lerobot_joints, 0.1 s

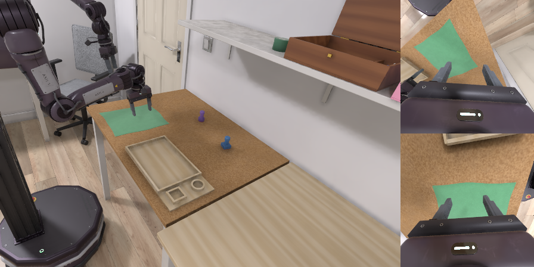R joints 8 -1 -15 95 -7 -96 -67, 502 -113 110, 13 0 -99, -99 1 -13, 75. L joints 113 47 -126 115 -56 1 120, 465 172 236, 16 -14 -98, 58 81 -2, 75. Torso joints 830. Base. Camera 51 -1122 709, 54 64 -54, 80 -58 11
{"right_j1.pos": 8.0, "right_j2.pos": -0.6, "right_j3.pos": -15.2, "right_j4.pos": 95.3, "right_j5.pos": -7.1, "right_j6.pos": -95.7, "right_j7.pos": -67.4, "right_grip.pos": 68, "left_j1.pos": 112.8, "left_j2.pos": 46.8, "left_j3.pos": -125.6, "left_j4.pos": 115.2, "left_j5.pos": -55.8, "left_j6.pos": 1.3, "left_j7.pos": 120.1, "left_grip.pos": 68, "t1.pos": 830.0, "forward.pos": 0.0, "left.pos": 0.0, "turn_left.pos": 0.0}

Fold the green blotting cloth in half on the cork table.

{"right_j1.pos": 7.9, "right_j2.pos": -1.0, "right_j3.pos": -14.7, "right_j4.pos": 94.7, "right_j5.pos": -7.2, "right_j6.pos": -95.3, "right_j7.pos": -67.7, "right_grip.pos": 64, "left_j1.pos": 107.0, "left_j2.pos": 44.7, "left_j3.pos": -123.8, "left_j4.pos": 112.0, "left_j5.pos": -54.0, "left_j6.pos": -1.5, "left_j7.pos": 111.0, "left_grip.pos": 63, "t1.pos": 830.0, "forward.pos": -0.1, "left.pos": 0.0, "turn_left.pos": 0.0}
